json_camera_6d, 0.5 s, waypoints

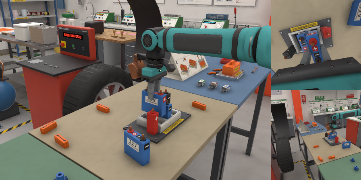R 74 20 968, 0 93 37, -62 29 -73, 32. Camera 528, 0 -93 -37
{"arm": {"position": [0.074, 0.020, 0.968], "rotation": [0.786, 0.233, -0.573, -0.618, 0.293, -0.729], "gripper": 0.032}}

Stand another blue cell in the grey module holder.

{"arm": {"position": [0.074, 0.034, 0.974], "rotation": [0.787, 0.232, -0.571, -0.616, 0.292, -0.731], "gripper": 0.000}}
